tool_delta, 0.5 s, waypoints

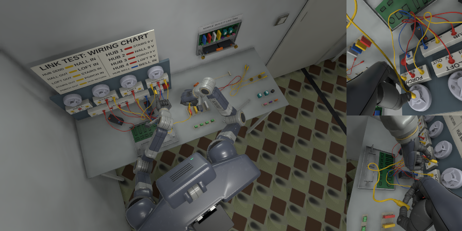R 62 1155 504, 17 98 -3, -97 17 18, 0, tips 18 35 106, 19 55 108, 7 45 63, -10 43 56, -22 42 51. L -126 1147 555, -34 0 94, -25 -97 -9, 0, tips 15 -37 124, 17 -53 126, 6 -45 64, -10 -42 57, -22 -42 52. Base. Camera 1474, -3 93 36, 100 3 0

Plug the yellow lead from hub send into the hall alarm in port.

R496495502500500500501t502512494i503487491m500500500r500500500l501499501 L493498500500500500500t501491497i501510497m500500500r500501500l501501501 B500500500
